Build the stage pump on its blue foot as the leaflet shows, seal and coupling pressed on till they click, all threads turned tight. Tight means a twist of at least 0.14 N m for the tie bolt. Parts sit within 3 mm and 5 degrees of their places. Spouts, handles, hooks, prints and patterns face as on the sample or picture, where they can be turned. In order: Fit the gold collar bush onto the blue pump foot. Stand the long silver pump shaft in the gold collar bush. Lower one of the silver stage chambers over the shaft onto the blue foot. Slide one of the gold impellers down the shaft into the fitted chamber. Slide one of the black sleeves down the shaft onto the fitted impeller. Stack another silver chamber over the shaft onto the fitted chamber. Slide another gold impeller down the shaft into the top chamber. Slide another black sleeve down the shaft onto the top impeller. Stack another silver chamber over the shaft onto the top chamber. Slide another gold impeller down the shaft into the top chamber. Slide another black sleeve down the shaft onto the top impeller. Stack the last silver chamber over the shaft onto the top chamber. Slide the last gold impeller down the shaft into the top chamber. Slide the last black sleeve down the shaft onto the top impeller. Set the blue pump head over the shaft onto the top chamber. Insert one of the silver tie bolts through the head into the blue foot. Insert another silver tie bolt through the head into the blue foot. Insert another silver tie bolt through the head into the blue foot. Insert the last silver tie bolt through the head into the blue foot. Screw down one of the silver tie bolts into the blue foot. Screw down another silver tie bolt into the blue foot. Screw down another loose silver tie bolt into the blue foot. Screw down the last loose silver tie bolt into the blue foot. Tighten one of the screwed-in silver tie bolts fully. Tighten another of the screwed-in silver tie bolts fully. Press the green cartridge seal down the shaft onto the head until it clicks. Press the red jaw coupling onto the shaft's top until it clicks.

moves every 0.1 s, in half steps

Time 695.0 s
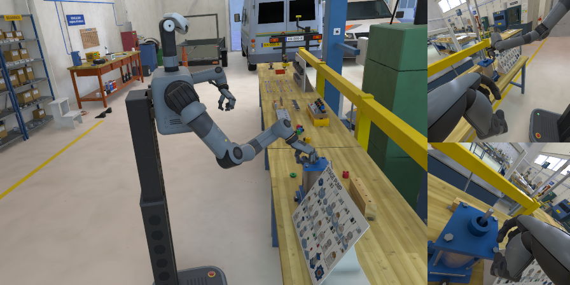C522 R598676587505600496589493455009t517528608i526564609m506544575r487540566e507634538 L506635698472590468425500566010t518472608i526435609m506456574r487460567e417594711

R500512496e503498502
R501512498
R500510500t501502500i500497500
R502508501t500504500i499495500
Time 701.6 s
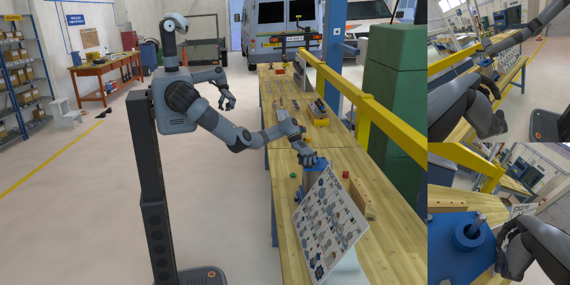C522 R599680587503600493540493408000t512534607i525556609m506543569r487540561e518623556 L506635697472590468425500566010t518472608i526435609m506456574r487460567e417594711

R493502500500554500500e520450565
R492502502500550500500m500500497r500501498
R491502499500532500500
hold
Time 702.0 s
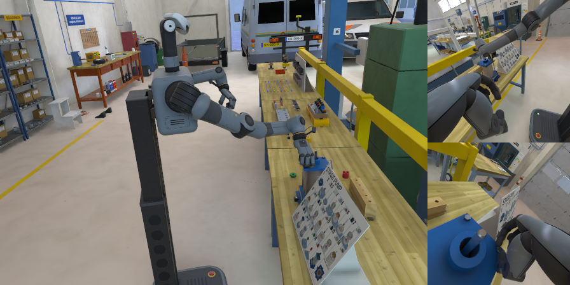C522 R599679587501600492508492401000t509534607i525555609m506544565r487541558e522613568 L506635697472590468425500566010t518472608i526435609m506456574r487460567e417594712

Rt514523486m500501498r500501499 L496498500
hold
Rt511518491i499483488m500501499
R491500499t504506497i499494496m500500501e502500492
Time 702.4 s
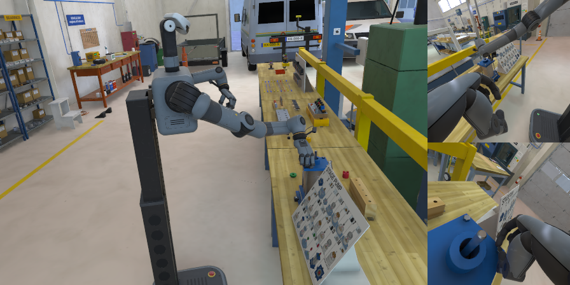C522 R599679587501600493508493401000t509534607i525555609m506545563r487542557e522613569 L506635697472590468425500566010t518472608i526435609m506456574r487460567e417594712

R491496499t500499500i500501500m500499501r500499501e505502487
R490492501t500498500m500499501e504502489
R491488504t499497500i500502500e504502489
R496480502t499496500i500502500
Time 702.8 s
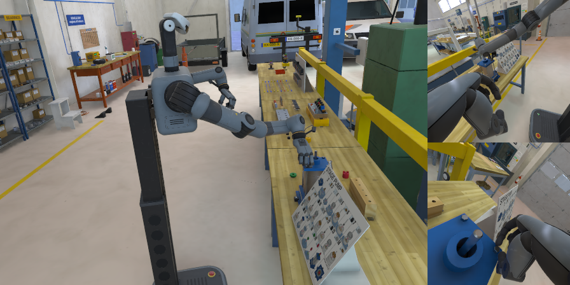C522 R597678587500600492507492401001t509533607i525557610m506544565r487541558e523613566 L506635697472590468425500566010t518472608i526435609m506456574r487460567e417594712

R500478500t501494500i501506499m500500502r500500501
R502484501t505495500i501508499m500500506r500499504
Rt506497501m500500506r500499506
Rt505499501i500503500m500500506r500499506
